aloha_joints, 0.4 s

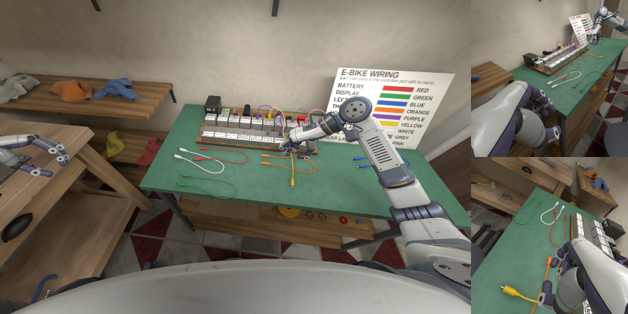R joints 31 46 -17 107 90 -93 -30, 457 -224 95, -18 10 -98, 32 95 3, 13, tips 17 27 106, 17 67 108, 6 43 74, -10 40 66, -22 40 59. L joints 78 95 -81 83 146 -83 -49, 390 479 183, -25 -49 -84, -75 64 -15, 24, tips 15 -28 124, 21 -66 125, 4 -66 125, -12 -67 122, -27 -69 109. Torso joints 674. Base. Camera 125 -4 538, 61 -3 -79, -5 -100 0
[1.356, 1.659, -1.415, 1.454, 2.555, -1.448, -0.853, 0.25, 0.015, -0.028, 0.124, 0.021, -0.066, 0.125, 0.004, -0.066, 0.125, -0.012, -0.067, 0.122, -0.027, -0.069, 0.109, 0.538, 0.798, -0.296, 1.872, 1.578, -1.632, -0.527, 0.13, 0.017, 0.027, 0.106, 0.017, 0.067, 0.108, 0.006, 0.043, 0.074, -0.010, 0.040, 0.066, -0.022, 0.040, 0.059, 0.674, 0.000, 0.000, 0.000]

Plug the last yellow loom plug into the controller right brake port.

[1.356, 1.659, -1.415, 1.453, 2.555, -1.449, -0.854, 0.24, 0.015, -0.028, 0.124, 0.021, -0.066, 0.125, 0.004, -0.066, 0.125, -0.012, -0.067, 0.122, -0.027, -0.069, 0.109, 0.470, 0.789, -0.339, 1.702, 1.658, -1.696, -0.599, 0.13, 0.017, 0.027, 0.106, 0.017, 0.067, 0.107, 0.006, 0.043, 0.075, -0.010, 0.040, 0.066, -0.021, 0.040, 0.059, 0.674, 0.000, 0.000, 0.000]
